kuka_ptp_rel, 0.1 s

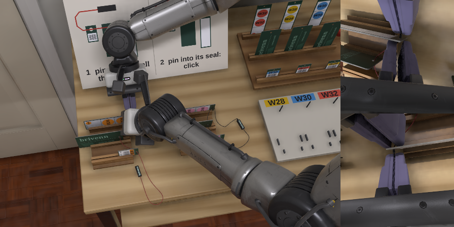R joints -1 -1 -6 72 41 -72 82, 361 -85 31, 0 63 -78, 100 1 0, 1. L joints 10 10 -60 76 9 -44 142, 361 -33 38, 34 -36 -87, -93 3 -38, 7. Torso joints 668. Base. Camera 360 378 884, -9 -45 -89, -98 17 2

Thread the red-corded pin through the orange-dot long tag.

R: PTP_REL {A1 0.07, A2 0.22, A3 0.15, A4 -0.07, A5 0.23, A6 -0.11, A7 -0.19}
R: GRIP(0.0)
L: PTP_REL {A1 0.33, A2 0.48, A3 -0.67, A4 0.40, A5 0.13, A6 -0.06, A7 0.71}
L: GRIP(8.6)
